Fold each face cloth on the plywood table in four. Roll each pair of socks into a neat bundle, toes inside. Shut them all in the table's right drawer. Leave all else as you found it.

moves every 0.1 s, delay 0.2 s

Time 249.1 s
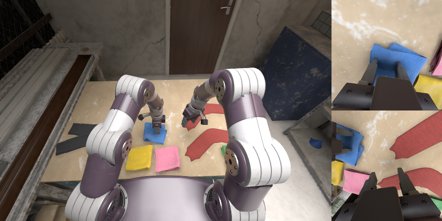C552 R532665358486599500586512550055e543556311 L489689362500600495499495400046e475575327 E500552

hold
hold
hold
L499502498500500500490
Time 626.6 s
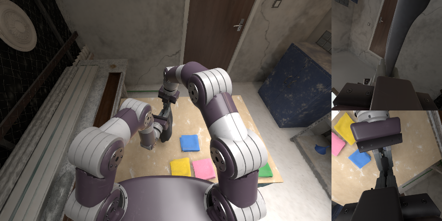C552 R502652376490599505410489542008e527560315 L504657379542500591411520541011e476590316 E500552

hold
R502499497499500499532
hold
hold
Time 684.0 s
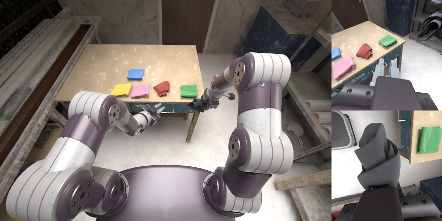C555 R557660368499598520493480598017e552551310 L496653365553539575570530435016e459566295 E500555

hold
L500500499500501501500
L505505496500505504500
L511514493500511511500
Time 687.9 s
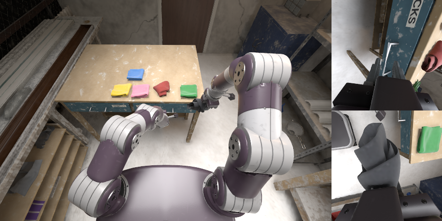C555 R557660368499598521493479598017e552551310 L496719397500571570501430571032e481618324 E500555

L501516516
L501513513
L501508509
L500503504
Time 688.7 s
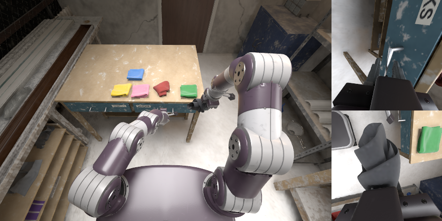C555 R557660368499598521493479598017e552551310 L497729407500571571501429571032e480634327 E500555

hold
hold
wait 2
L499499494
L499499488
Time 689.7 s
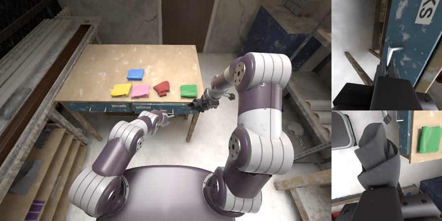C555 R557660368499598520493480598017e552551309 L497729403500571571501429571012e481631325 E500555

L500499477
L500499477
L500499477
L500499478
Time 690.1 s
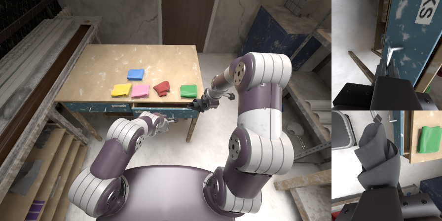C555 R557660368499598520493480598017e552551309 L497729393501571571501429571012e482627321 E500555

L500499478500499500500
L500498478
L500498481
L500498487
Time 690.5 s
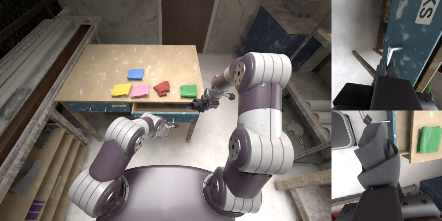C555 R557660368499598520493480598017e552551309 L497730383501571571501429571012e484625318 E500555

hold
L500498498
hold
hold
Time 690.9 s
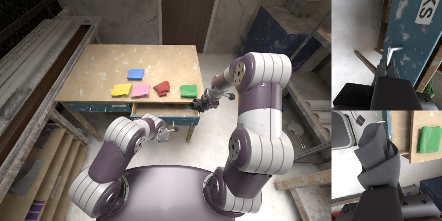C555 R557660368499598521493479598017e552551310 L497730377501571571501429571012e485623316 E500555

L500498494
L500498489
L500498483
L500498481
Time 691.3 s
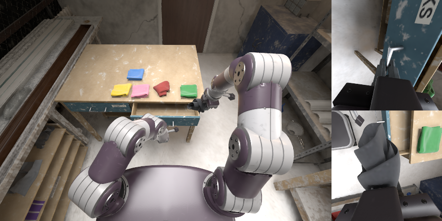C555 R557660368499598520493480598017e552551309 L497730376500571571501429571012e485623316 E500555

L500498479
L500498479
L500498479
L500498479
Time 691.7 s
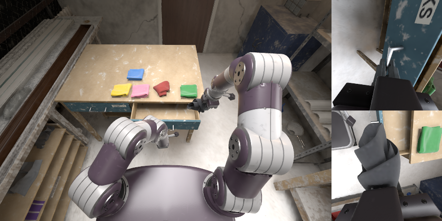C555 R557660368499598520493480598017e552551309 L497730367500571571501429571012e487622312 E500555

L500498479
L500498479
L500498479
L500498479
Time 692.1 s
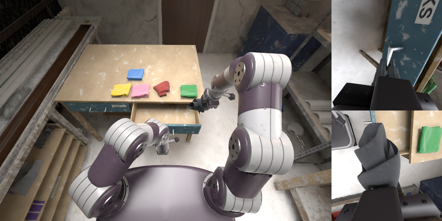C555 R557660368499598520493480598017e552551309 L496730358500571571501429571012e489620309 E500555

L500498483
L500498488
L500498493
hold
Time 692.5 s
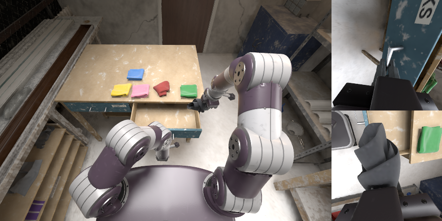C555 R557660368499598520493479598017e552551310 L496730351500571571501429571012e492620305 E500555

hold
L500498495
L500498492
L500497487
L500497485
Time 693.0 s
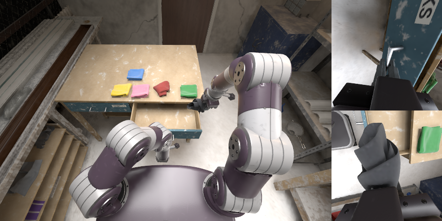C555 R557660368499598520493480598017e552551310 L496730349500571571501429571012e492620304 E500555

L500497484
L500497484
L500497487
L500497491
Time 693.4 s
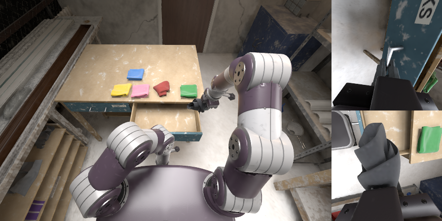C555 R557660368499598520493480598017e552551309 L496730344500571570501430571012e494620300 E500555

L500497494
hold
hold
hold
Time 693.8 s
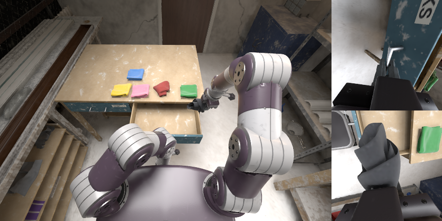C555 R557660368499598520493479598017e552551310 L496730340500571570501430571012e496620298 E500555

Le503499503
Le507499507
Le510500509
Le512501510
Re500501502 Le512501511
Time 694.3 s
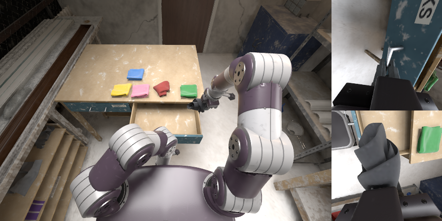C555 R557660368499598521493479598017e552551310 L496730340500571570501430571012e497619299 E500555

Re500500503 L500497499501500499500e513501512
L500497497e508501504
L500497493e504500497
L500497488e506499492
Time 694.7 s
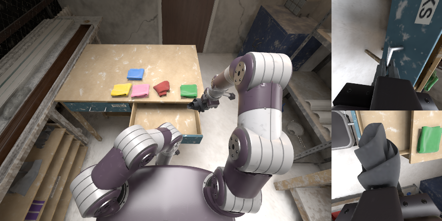C555 R557660368499598520493479598017e552551310 L496730340500571570501430571012e502620304 E500555

L500497484e508500490
L500497483
L500497483
L500497486
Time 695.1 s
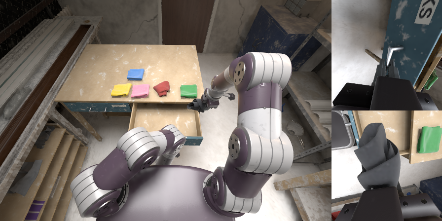C555 R557660368499598520493480598017e552551310 L496730336500571571501429571012e505621301 E500555

L500497489
L500497493
hold
hold
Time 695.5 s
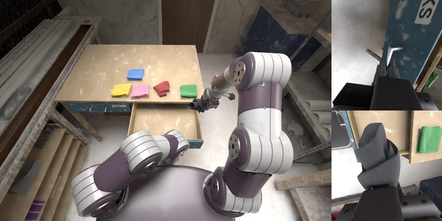C555 R557660368499598520493479598017e552551310 L496730330500571571501429571012e508622296 E500555

L500497497498500499500
L500497496496500499500
L500498495494500499500
L500498494493500499500
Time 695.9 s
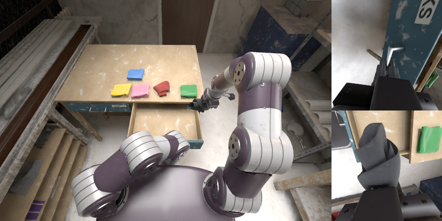C555 R557660368499598520493479598017e552551310 L496730330500572570501430572012e508621297 E500555

L500498493492500499500
L500498491491499499500
L500498488491499499500
L500499486491499499500
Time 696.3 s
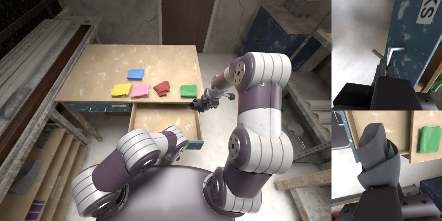C555 R557660368499598521493479598017e552551310 L496730328500578562501438578012e506617299 E500555

L501499484492500499500
L501499484492500499500
L500499485493499499500
L500499483494499499500
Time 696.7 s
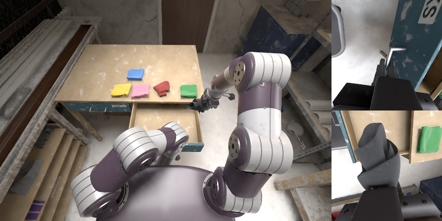C555 R557660368499598520493479598017e552551310 L496730323500585552501448585012e506613300 E500555

L499499482
hold
hold
hold
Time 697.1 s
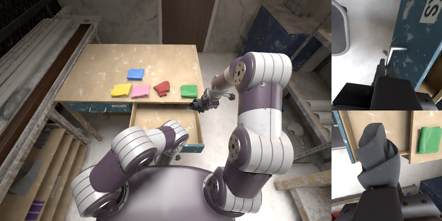C555 R557661367499598520493480598017e552551308 L497730321501588548501452588012e507611299 E500555

hold
L497501486
L497501489
L498501494
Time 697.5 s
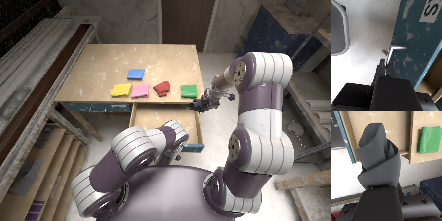C555 R557660367499598520493480598017e552551308 L497730321501587549501451587012e506611299 E500555

L498501499
L498501502
L498501504
hold
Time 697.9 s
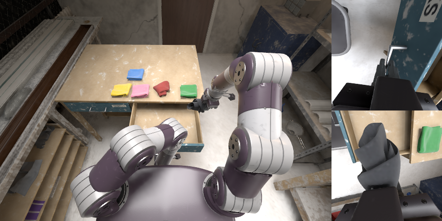C555 R556660368499598521493479598017e552551310 L496730323500589546501454589012e505610303 E500555

hold
L498501501
hold
hold
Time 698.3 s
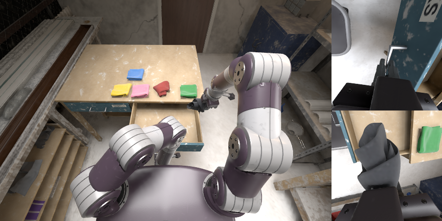C555 R556660369499598521493479598017e552551310 L496730324500589546502454589012e504610304 E500555

L498501499500499499523
hold
hold
hold
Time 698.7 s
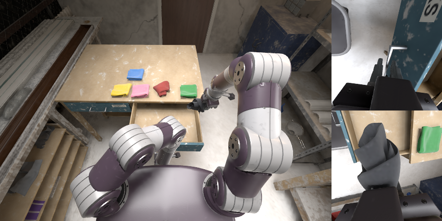C555 R556660369499598521493479598017e552551311 L496730325501589546501454589035e504610305 E500555

hold
hold
hold
L499491498
L499480496
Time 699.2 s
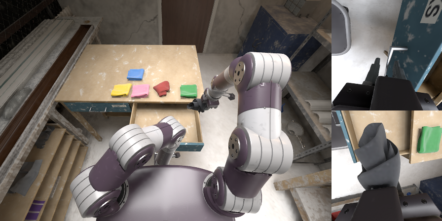C555 R556660368499598521493479598017e552551310 L496730324501589546500454589035e503610305 E500555

L499467497
L498458500500500501500
Re500500499 L496457502499501501500e495456502
L494460503499502502500
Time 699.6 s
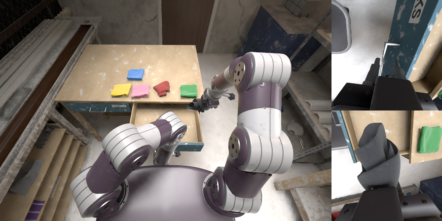C555 R556660368499598520493480598017e552551310 L496719323501589546500454589035e503602304 E500555

L491464506498506506500
L489469508497510510500
L486472511497512511500
L483473514497513511500
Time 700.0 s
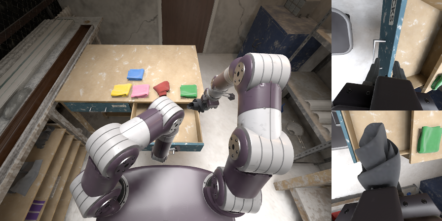C555 R557660369499598520493479598017e552552310 L493703326499590543509457590035e499584305 E500555

L481475516496513511500
L479476517496512511500
L478478518497512511500
L478480518497513511500
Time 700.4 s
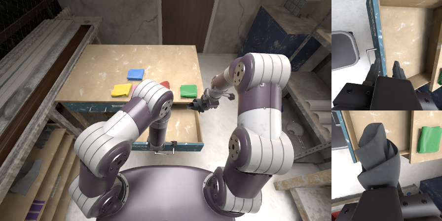C555 R557660369499598521493479598017e552552310 L486692332493591540533465588035e491571308 E500555

L478481518496513511500
L477482517495512511500
L477483515494512509500
L477484514493513508500
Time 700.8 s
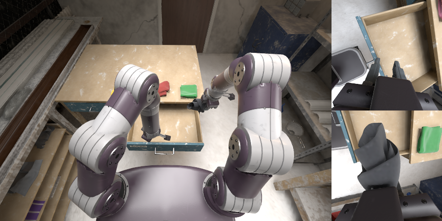C555 R557660368499598521493479598017e552552310 L477683341486592537554476581035e482562312 E500555

L476484514492513508500
L475485514492513508500
L474486514492512508500
L473487514491512508500
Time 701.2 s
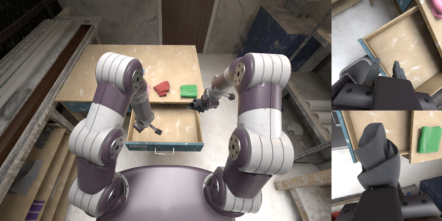C555 R557660368499598521493479598017e552552310 L467676347482594530571491570035e473555315 E500555

L473488514491513508500
L473489514491513507500
L473490516492513507500
L473491517492514507500
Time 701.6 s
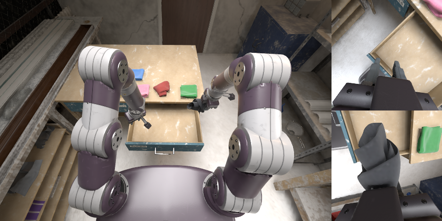C555 R557660368499598521493479598017e552552310 L456670355476594523583507555035e465552316 E500555

L472493518491514505500
L473494520491514503500
L473495522492515501500
L472495524492515501500
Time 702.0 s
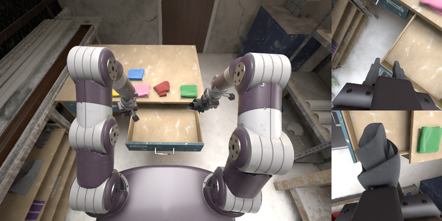C555 R557660368499598521493479598017e552552310 L443667363472595516591520536035e458552318 E500555

L471496525492515501500
L472497525492515501500
L476498521494512501500
L482498515496509501500
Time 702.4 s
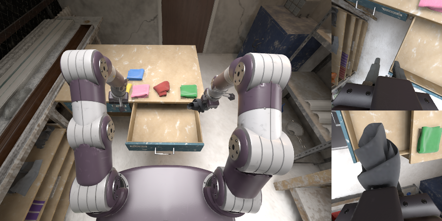C555 R557660368499598521493479598017e552552310 L431666374474596510596525512035e450557322 E500555

L491498507
hold
hold
hold
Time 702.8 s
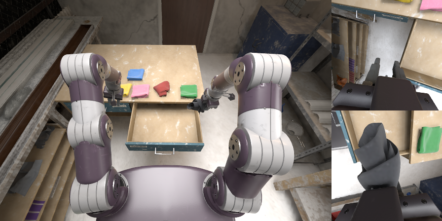C555 R557660368499598521493479598017e552552310 L425665380474596508597526501035e445562325 E500555

L500500500500501500500
hold
L500499499 B503500500
B511502500
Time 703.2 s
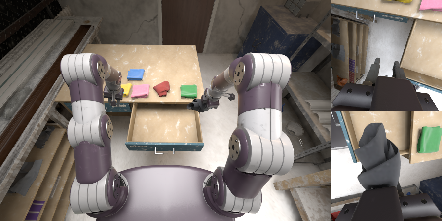C555 R557660368499598521493479598017e552552310 L425665380474596508596526500035e445562325 E500555

B522504500
B533505499
B543506499
B550507500
